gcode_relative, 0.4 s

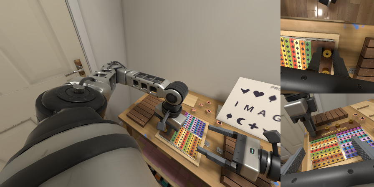R 392 82 85, -18 92 -34, 98 19 0, 110. L 308 207 45, 0 0 -100, -16 99 0, 26. Base. Head 57 38. Camera 87 72 433, 43 66 -62, 84 -54 0

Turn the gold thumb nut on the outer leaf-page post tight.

T2 G91 G1 X0.5 Y0.2 Z0.3 A0.4 B0.1 C48.1 S26.0
